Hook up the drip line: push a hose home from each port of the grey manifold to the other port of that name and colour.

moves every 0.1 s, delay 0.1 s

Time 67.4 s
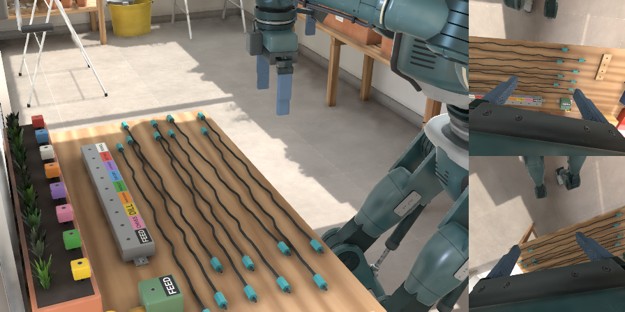C528 R537596582501600500523500403110e539553656 L516605496500600500523500403110e578561455

hold
B503498502
B512492506
B525485511
B537478517
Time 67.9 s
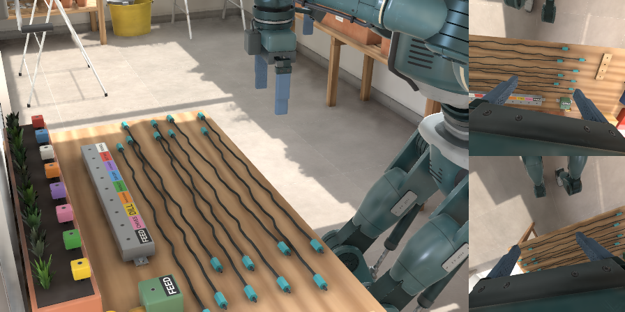C528 R532596582501600500524500403110e533553656 L513605496500600500524500403110e575561456

B546472522
B552468525
B554467526
B553468525
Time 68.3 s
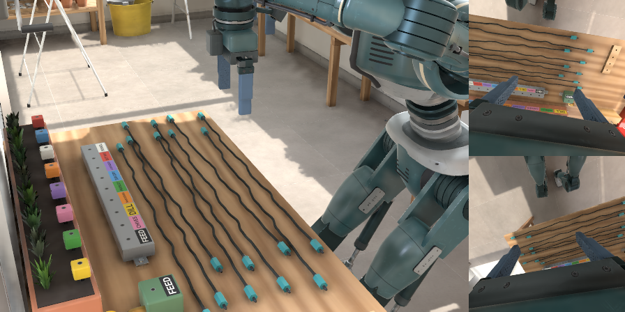C528 R511596583501600500530500405110e512553657 L497605496500600500530500405110e564561459

B550470523
B543474520
B533480516
B521487510
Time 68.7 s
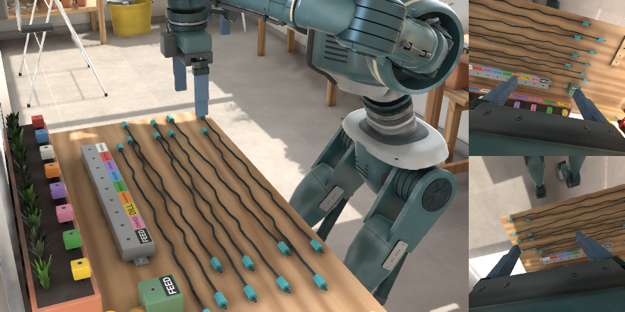C528 R488597583501600500536499407110e483553656 L479605495501600500536499407110e548561463

hold
hold
hold
hold
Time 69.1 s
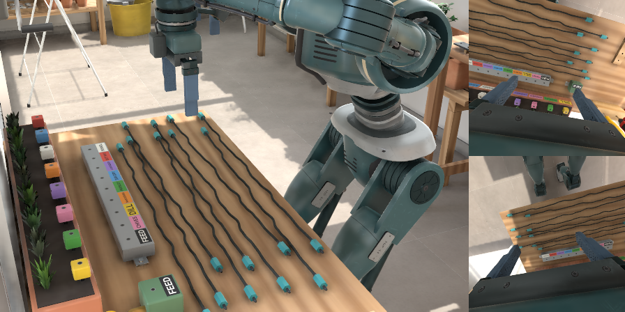C528 R485596583501600500537500407110e476553656 L477605495500600500537500407110e544561463

hold
hold
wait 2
L499501501
L499502503502499500500
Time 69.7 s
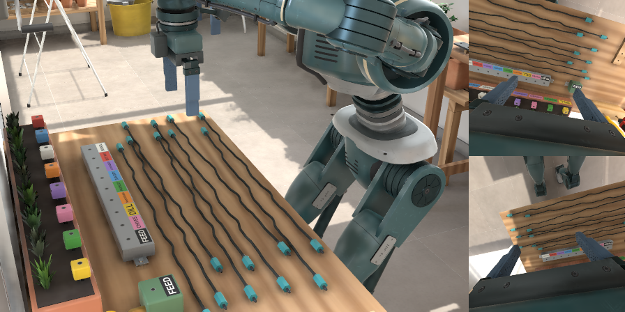C528 R484596583501600500537500407110e476553656 L477605495500600500537500407110e544561463

L498504507505498501500
L497507511507497502500
L496509515509497502500e501503498
L495510519512495502500e501503498
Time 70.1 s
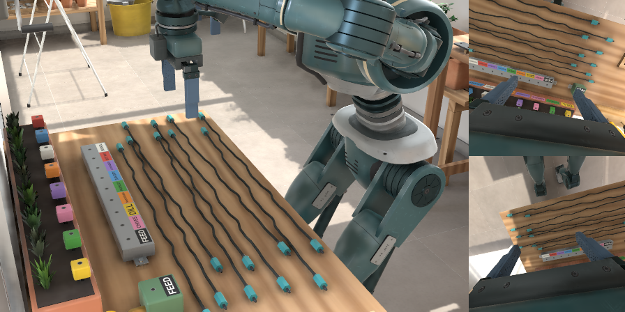C528 R484596583501600500537500407110e476553656 L476607498499600507540507409110e544563463

L494510522514493502500e501505497
L493511525517492502500e501508496
L492511529519490502500e501511495
L490509531521488501500e502511495
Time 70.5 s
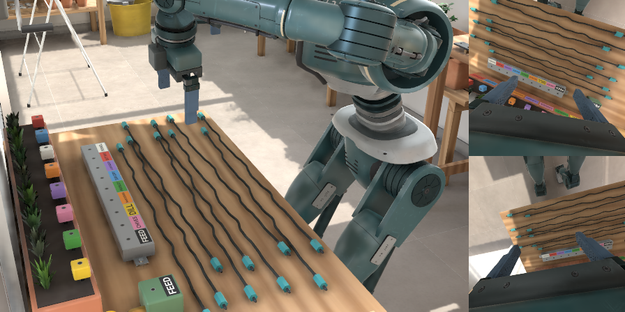C528 R484596583501600500537500407110e476553656 L473612508494596528549527417110e545566461

L489506532524486500500e502511495
L488503532525483499500e503513494
L486500530527480498500e505514493
L484497527529478496500e504513494
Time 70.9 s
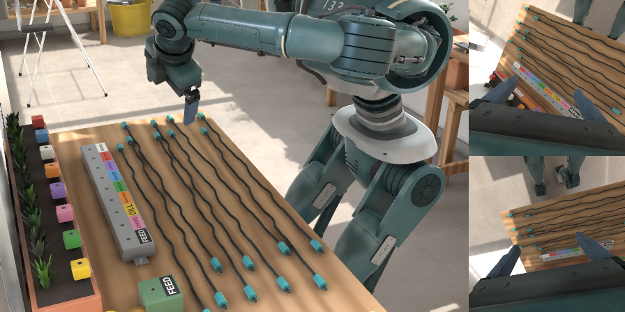C528 R484596583501600500537500407110e476553656 L469614522486581556565551443110e545571459

L481496523531475494500e506515493
L478495517531473492500e504516494
L475494510532470490500e507517493
L472496501533468488500e506516494
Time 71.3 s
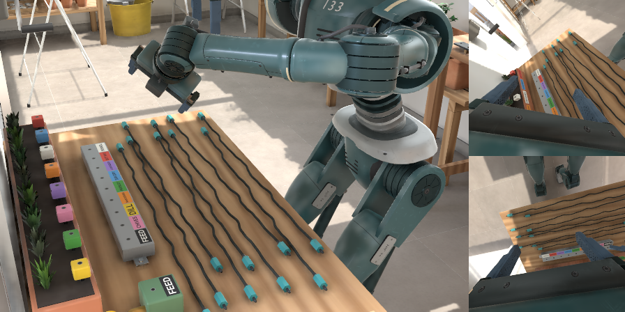C528 R484596583501600500537500407110e476553656 L460612531467554578582556496110e547577456

L470499490533466486500e507516494
L467501479533464485500e506516495
L464502469533462484500
L461501460532460484500
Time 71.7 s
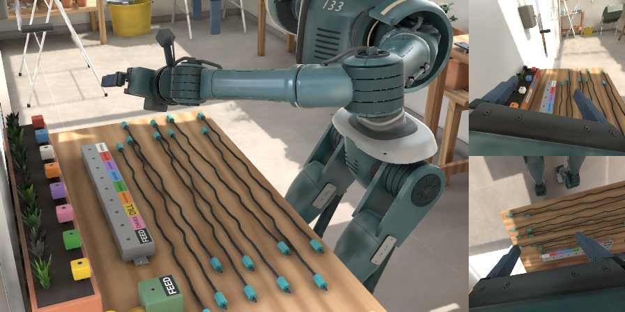C528 R484597583501600500537500407110e476553656 L447612526436528572577525558110e550583454

L459499452531459485500
L461500445530458486500e495504502
L466504441529458485500e491504504
L474511440527458483500e490501505
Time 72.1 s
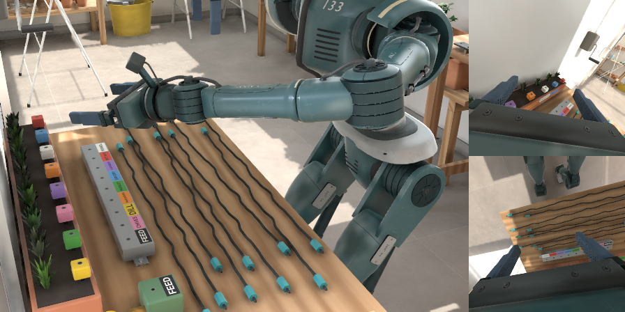C528 R484596583501600500537500407110e476553656 L431613505409521535530477592110e548586455

L485519443525459481500e488501506
L497527447525460480500e488501506
L509534456524462478500e491501505
L520539464522464477500e491502505
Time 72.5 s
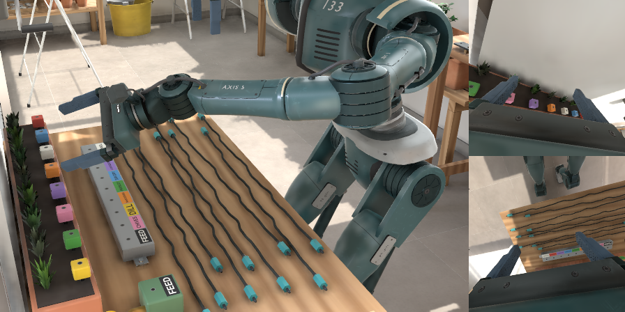C528 R484596583501600500537500407110e476553656 L427622482410543492467445576110e544586457

L528538472518467476500e491504505
L535536475513469476500
L540531475508472478500
L542525473503474480500e498505501
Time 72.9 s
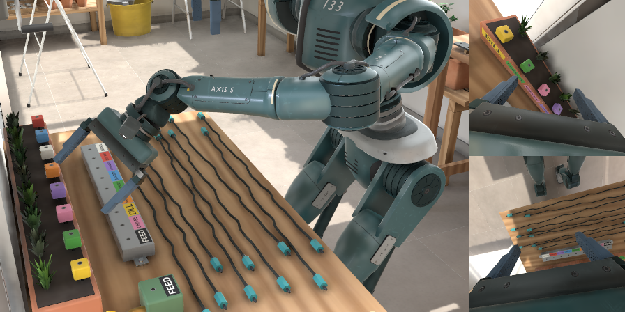C528 R484596583501600500537500407110e476552656 L439638470440574469421451536110e541587459

L542518471498476482500e500507500
L543513471495477483500e499507500
L542508472493478485500e501505500
L540504474492480487500e500505500
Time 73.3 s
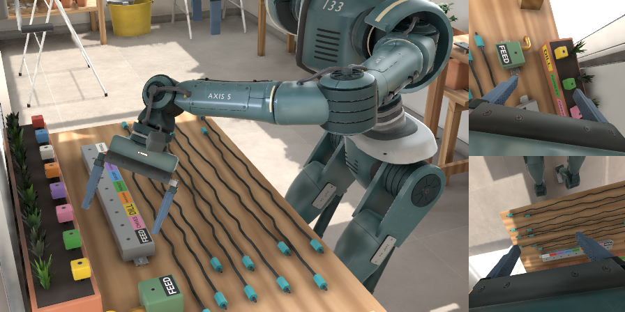C528 R484596583501600500537500407110e476553656 L457645459474584452404474507110e541590458

L537501477492482488500e500505500
L535498481493483489500e500506500
L532497485493484490500e501507500
L529496488493486491500
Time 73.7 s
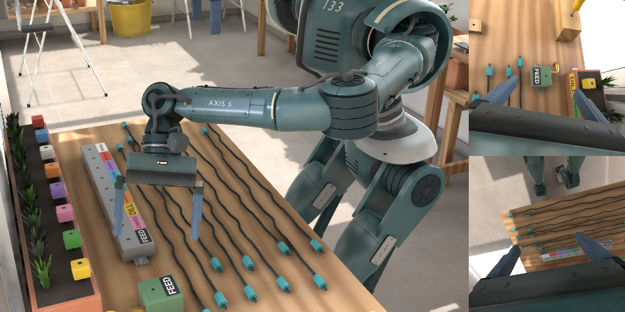C528 R484596583501600500537500407110e476552656 L472645450501580440402489483110e542593458

L525496490494488492500
L522496493495490493500
L517496495496492494500e501505500
L513496496497494496500e500505500
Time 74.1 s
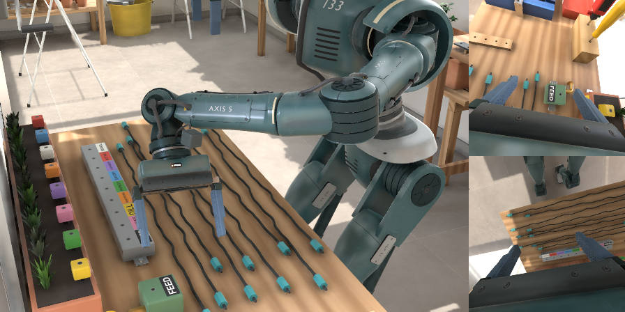C528 R484596583501600500537500407110e476552656 L482643446520573435405497468110e542594458

L509498497498496497500
L505498498
L502499500499499499500
hold
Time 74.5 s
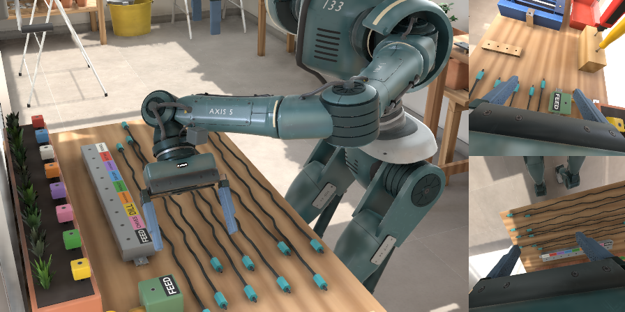C528 R484596583501600500537500407110e476552656 L485642445526571434407500463110e542594458

hold
hold
hold
R501501498499500499500 L500500500
R503503495498501497500
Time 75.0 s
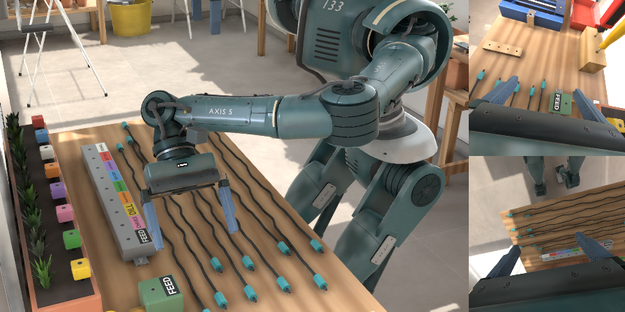C528 R485597582501600500537499407110e476553656 L485642445526570434407500463110e542594458

R506504492496502495500
R509506488495503493500
R511507485494504491500
R513508481492505488500e496508498
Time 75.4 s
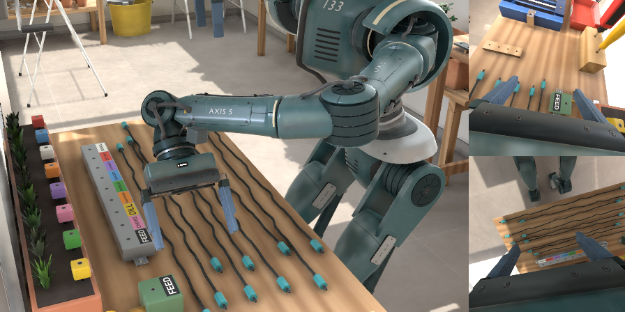C528 R488599578511599493533490406110e474555655 L485642445526571434407500463110e542594458

R515507478490506486500e495510499
R517506474489508484500e494511498
R519505471489510481500e492514497
R520503469489512479500e492516497
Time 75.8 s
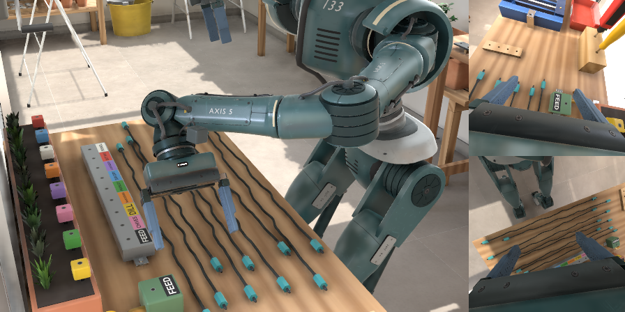C528 R495601567531592476517470406110e471560654 L485642445526571434407500463110e542594458

R519499466488514476500e492518498
R517495464488516474500e492519498
R513493462488518472500e492521498
R508490461488520470500e492523498
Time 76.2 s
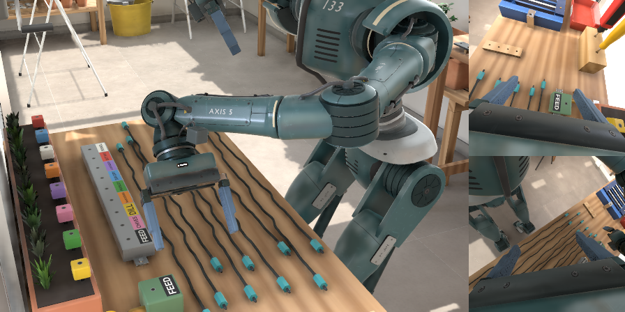C528 R502600552553570453482455413110e468567652 L485642445526571434407500463110e542594458

R501488461490523468500e493524499
R493487461491525466500e493527499
R483488462493527464500e494528499
R473491464494529463500e495529499
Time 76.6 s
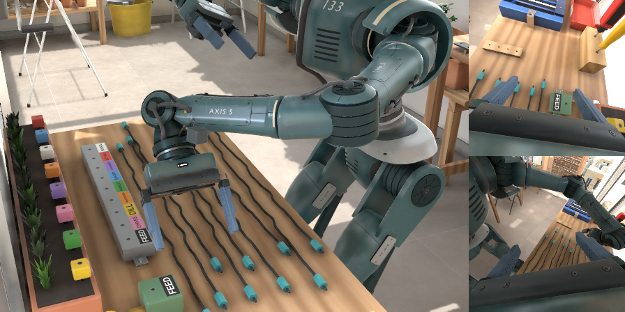C528 R499595536557536426434466433110e465578651 L485642445526571434407500463110e542594458

R463498467496531462500e497529500
R455505472497533461500
R447515478499534461500
R441525484501535461500
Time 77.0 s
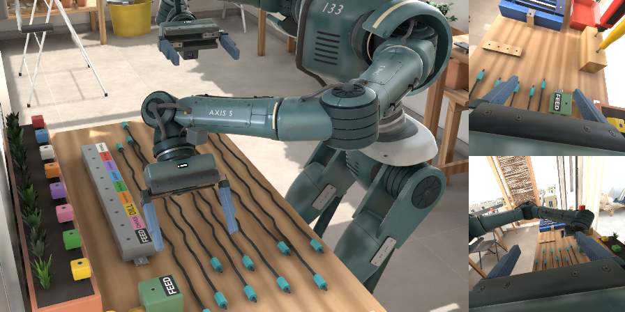C528 R481597524528508404404511473110e464590651 L485642445526571434407500463110e542595458

R438537490503535462500
R438544494505536464500
R438548497507536468500e499515488
R440549498510536473500e497508480
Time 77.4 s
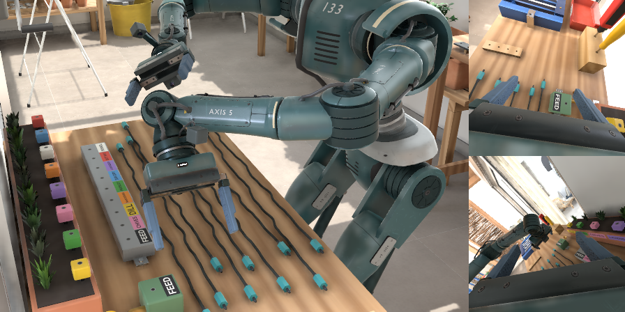C528 R456614521482512402421558522110e464599649 L485642445526571434407500463110e542595458

R445548501513535478500e496502474
R451546504516533482500e495496469
R459542510518532485500e495489467
R465540518520532486500e496486466
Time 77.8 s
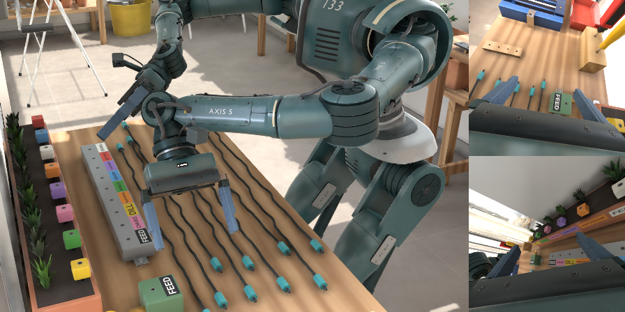C528 R435634523446541426461565565110e462599637 L485642445526570434407500463110e542594458

R471536526520532487500e498486468
R476532535519532487500e500488472
R480528542518534487500e500486474
R486522547517536487500e501485475
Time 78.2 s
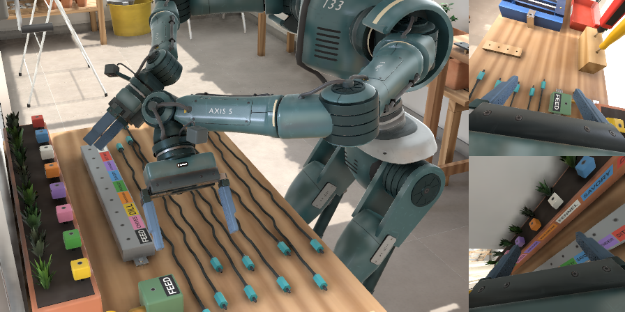C528 R425647537433568471509547588110e462593625 L485642445526570434407500463110e542594458

R492515549516536488500e502487478
R498505548514535490500e503486481 Le500494500
R503502547514533492500e503489482
R507497542513531494500e503491483
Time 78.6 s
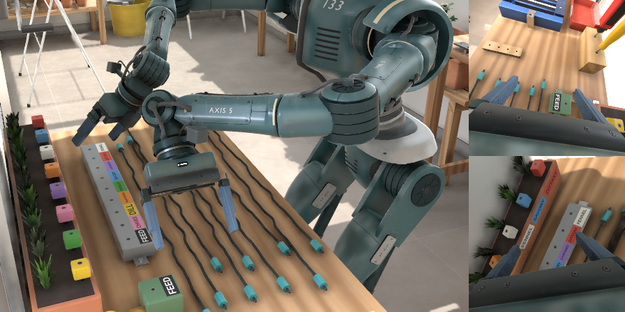C528 R423652557441579519557523579110e463588618 L485642445526570434407500463110e542594458

R510491536512528495500e503490485
R512488530511524496500e504489486 Le502503500
R513488526510522496500e504490489
R513488520509518497500e503494490
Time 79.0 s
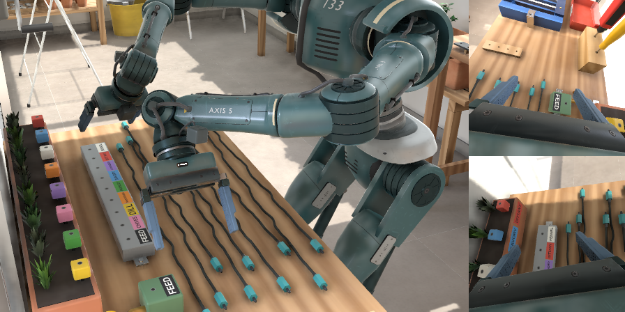C528 R428648570459576551583508555110e464584612 L485642445526571434407500463110e542595458

R511487515507515498500e502496492
R509489512506512499500e502495493
R507492509505509499500e502496495
R505494505504506499500e502497496
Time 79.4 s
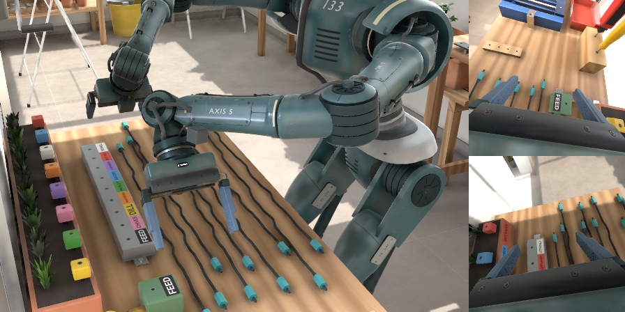C528 R432643575472572564592501540110e465582610 L485642445526571434407500463110e542594458

R503497502
hold
hold
R501514501500500500460e501500497 L500514500500500500460e499500500
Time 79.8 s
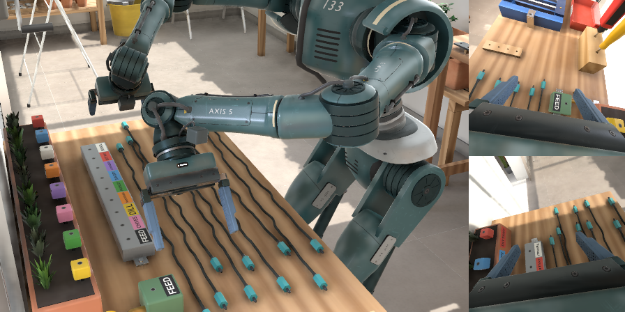C528 R433642576474571566593500537110e465581609 L485642445526571434407500463110e542594458

R503528502500500500460e501506494 L500529499500500500460e497504502
R503536501500500500460e500514494 L501537499500500500460e497511502
R503535501499500500460e500518496 L501536500501500500460e498515503
R503531501499500500460 L501532500501500500460e498514503
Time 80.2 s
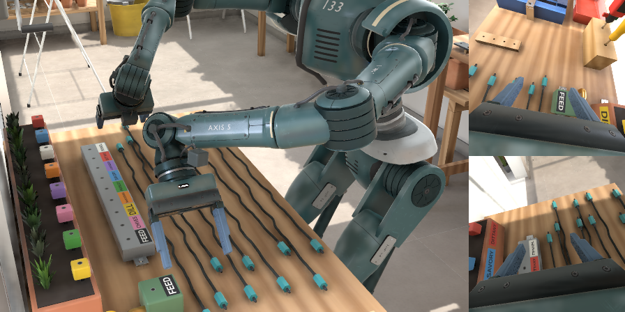C528 R434655577474571566593500537080e466586607 L486655445526571434407500463081e541598459

R502524501500500500460 L500525500500500500460e498510503
R502516501500500500460 L500517500500500500460
R501510500500500500461 L500511500500500500461
R500505500
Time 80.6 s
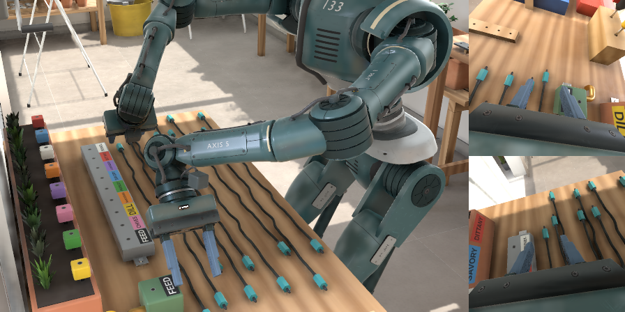C528 R435663577474571566593500537044e466591606 L484661444525570433407498463046e540601460

hold
L506509501
hold
hold
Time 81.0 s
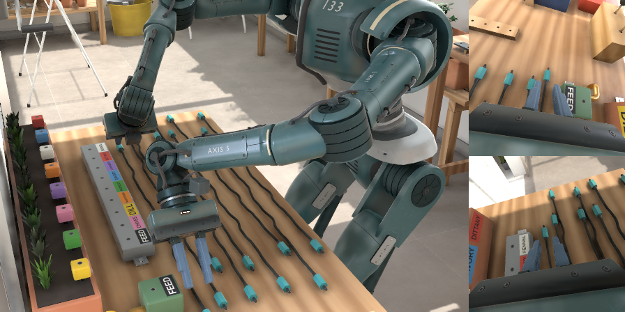C528 R435663577474571566593500537023e466591606 L486664444526571434407500463024e540602460

hold
L500498500
L500498500
hold
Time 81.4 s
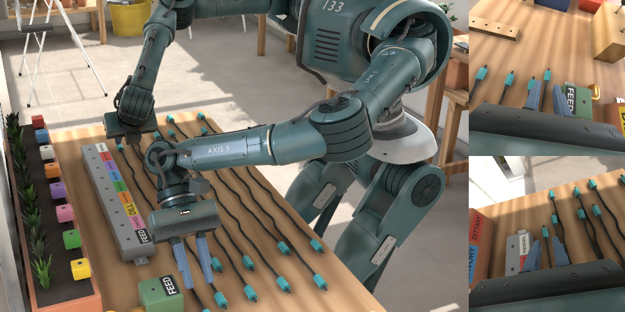C528 R435663577474571566593500537023e466591606 L486664445526571435407500463024e540601460

hold
hold
R496504508 L503504492
R492509515 L506508484
R490514519 L508513480
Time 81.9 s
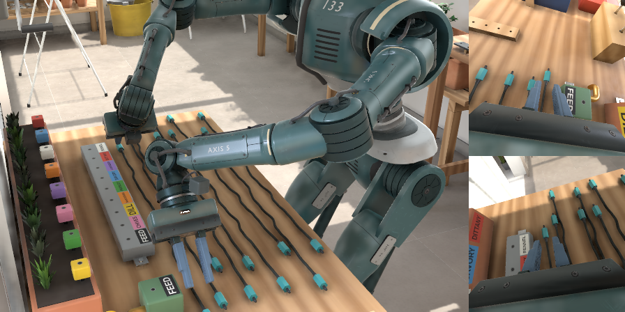C528 R434664579474571566593500537023e465591608 L486664443527571435407500463024e541602459

R491516516 L506516482500500501500
R493516512 L505517487
R496514507 L503515492
R498510503 L501511497
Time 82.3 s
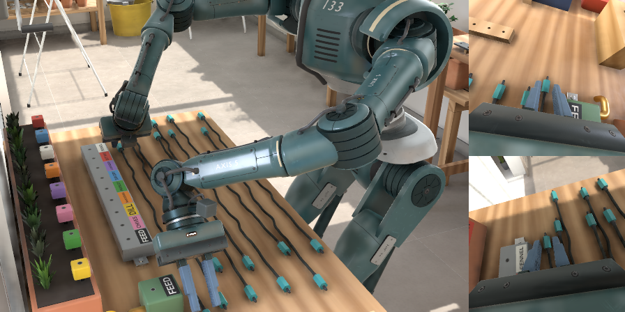C528 R430670585474571566593500537023e464595611 L489671436526571435407500463024e543604459

R499507501 L500508499
R500504500
hold
hold
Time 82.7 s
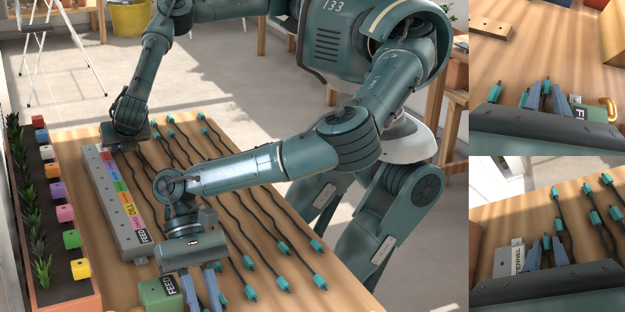C528 R430673586474571566593500537023e465596611 L489673435526571434407500462024e543605459

R500501500500499499477 L500504500500500500477
hold
hold
hold
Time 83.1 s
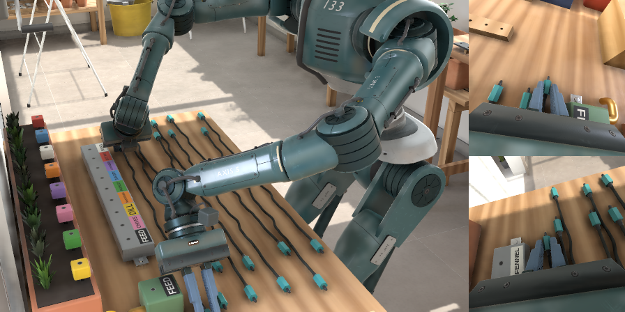C528 R431673586474571566593500538014e464596611 L489673436527570434407500462014e543605459

R499501499
hold
R499495499498501501500 L498496500502499503500
R499484498494504502500 L496482503504497506500
R498472497491506503500e495478515 L495467506506493510500
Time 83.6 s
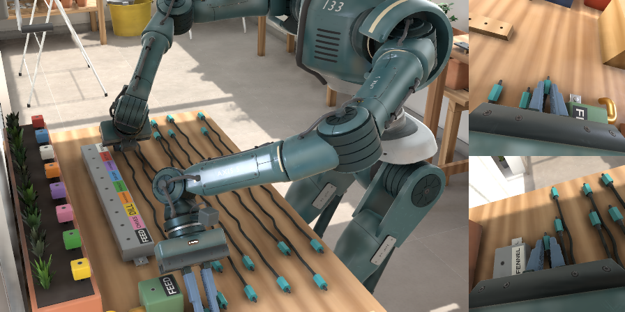C528 R430670585474573564593502535014e464594613 L489670436525573436408497461014e544604458

R497465495488508503500 L494459510507491513500
R495464493486509503500 L493458510508490514500
R493464493486509503500 L491459510509490514500e511481493
R491465493486509504500 L490460510509490514500
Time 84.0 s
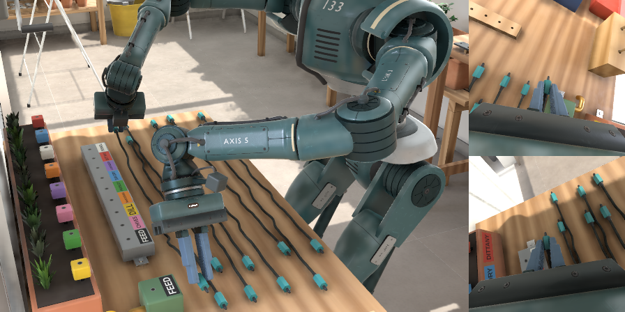C528 R429657583477581554596511524014e463586619 L486655439519582447415487449014e548599455

R489465492486509504500e501479515 L490461510508490514500
R488466491486509504500 L490463509508489514500
R487466490486509504500 L489463510509489515500
R486468490486509504500 L487466512509490515500
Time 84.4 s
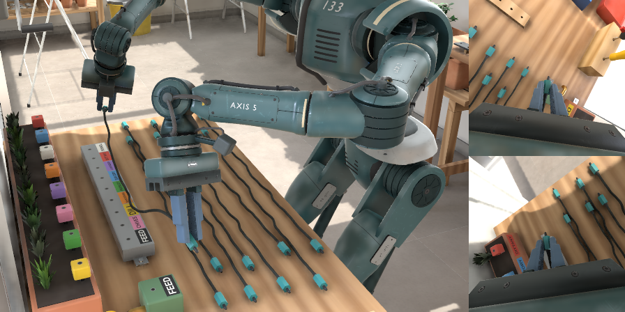C528 R423641579478590537598521506014e463577626 L481637444506592461429477433014e552591453

R486469490486509504500 L486469514508490514500
R486471489486508504500 L484473517508490514500
R486473489485508504500 L483475520508490514500
R486475488485509504500 L482478524509490515500
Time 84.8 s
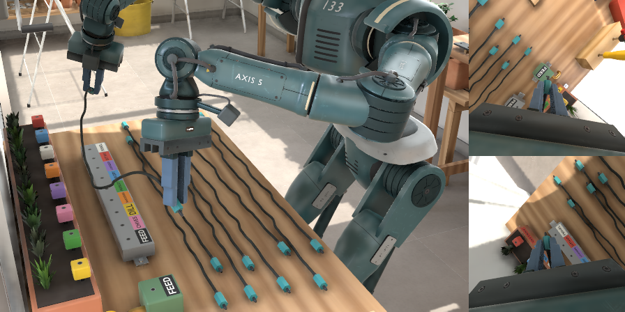C528 R417629574476595521596526489014e463573630 L475625451492596472445472421014e552589453

R486477488486509504500 L481481527509490515500e498496501
R486480487486509504500 L479486530508490514500e496498502
R486481487486509504500 L477488533508490514500e491500504
R487484486485508504500e501496503 L476492536509490514500e491503504
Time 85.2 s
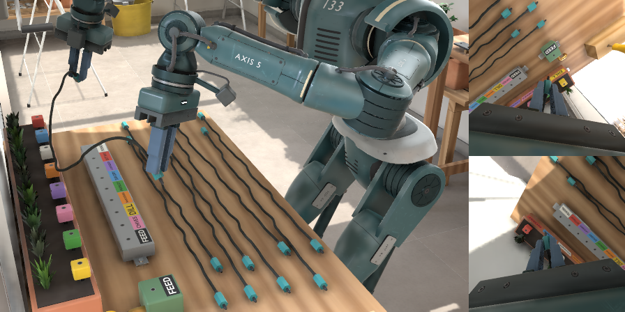C528 R411620569473596505592527471014e464572631 L466618463475595481464473411014e549588454

R487486486486508504500 L476494537509490515500
R488487485486509504500 L475497540508490515500
R487490485486509504500 L475499541508490515500
R487492485485509504500 L474501543508490514500
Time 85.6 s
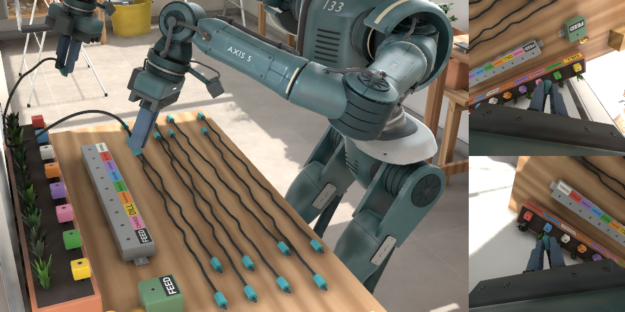C528 R406614563467594489585525454014e464571632 L456617480458590488483479404014e544591457

R488492485485508504500 L474503544509490514500
R489492484485508504500 L475507544508491515500
R489493485486509504500 L475512545508491515500e482512513
R490494485486509504500 L477520544508491513500
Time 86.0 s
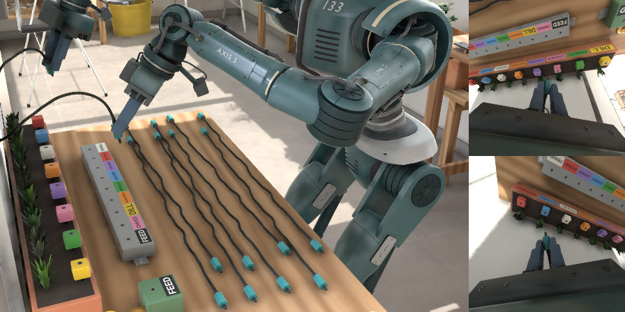C528 R401611557460588475577518439014e464573633 L446620498442581491500489401014e537596461

R491495486486509504500 L480529541507492511500
R493496487486508504500 L485540533505493509500
R496497488487508504500 L489546524504495507500
R499499490488507504500 L493547515503497505500
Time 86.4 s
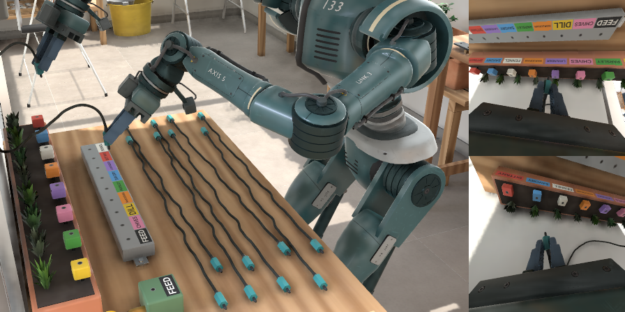C528 R398609551451579464568509427014e463575635 L439634513432573491511498401014e532606468

R501501492490506503500 L496544508501498503500
R501502494491505502500 L498539505501499502500
R501502495493503502500 L499531502e503514503
R501502497495502501500e500500504 L500524500500500501500e503509501
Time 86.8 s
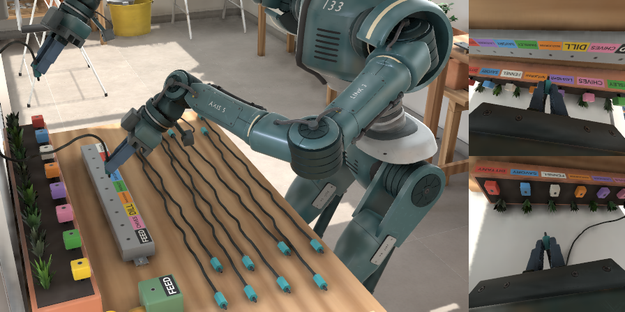C528 R399610548445572458562502422014e463577637 L438651515430571491513500401014e533615470

R500502499497502501500 L500517500
L501510500
hold
hold
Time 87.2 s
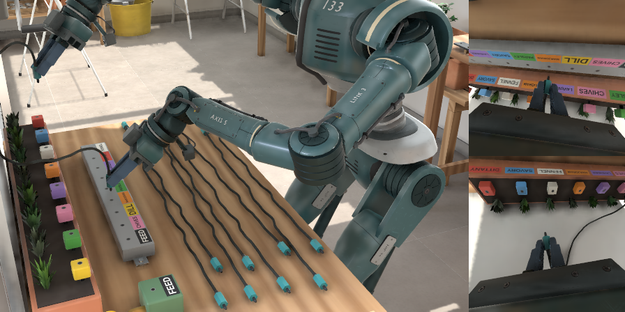C528 R399611548444571457561500421014e463577638 L438656516430571491513500401014e533617471

hold
hold
hold
L500501499
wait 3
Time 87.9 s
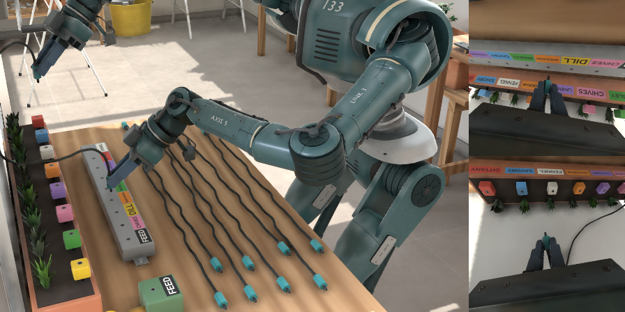C528 R399611548444571457561500421014e463577638 L438656515430571491513500401014e533617470

L499506501501499500500
L499511502
L499513502
L499511501
L500511500500500499500
